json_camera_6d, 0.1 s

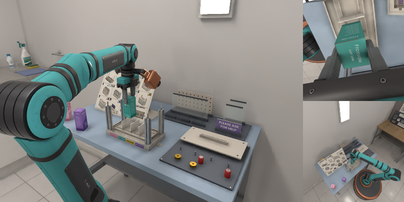R -108 -6 999, 1 93 37, 57 -31 76, 43. Base. Camera 1377, -1 -93 -37
{"arm": {"position": [-0.108, -0.006, 0.999], "rotation": [-0.823, -0.204, 0.530, 0.567, -0.312, 0.762], "gripper": 0.043}, "base": [0.000, 0.000, 0.000]}

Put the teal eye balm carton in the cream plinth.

{"arm": {"position": [-0.107, 0.008, 1.005], "rotation": [-0.824, -0.204, 0.529, 0.567, -0.313, 0.762], "gripper": 0.033}, "base": [0.000, 0.000, 0.000]}
